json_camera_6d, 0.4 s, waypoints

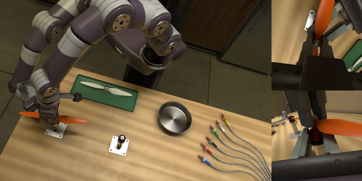R -303 109 891, 74 57 -34, -66 57 -48, 28. L -296 92 861, -19 52 84, 3 -85 53, 19. Base. Camera 1795, 18 -51 -84
{"right": {"position": [-0.303, 0.109, 0.891], "rotation": [0.083, -0.585, -0.807, -0.663, 0.572, -0.483], "gripper": 0.028}, "left": {"position": [-0.296, 0.092, 0.861], "rotation": [-0.982, -0.125, -0.144, 0.030, -0.847, 0.530], "gripper": 0.019}, "base": [0.000, 0.000, 0.000]}

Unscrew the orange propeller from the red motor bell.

{"right": {"position": [-0.304, 0.109, 0.891], "rotation": [0.078, -0.582, -0.810, -0.666, 0.574, -0.477], "gripper": 0.000}, "left": {"position": [-0.296, 0.092, 0.861], "rotation": [-0.633, 0.589, -0.503, -0.751, -0.626, 0.212], "gripper": 0.000}, "base": [0.000, 0.000, 0.000]}
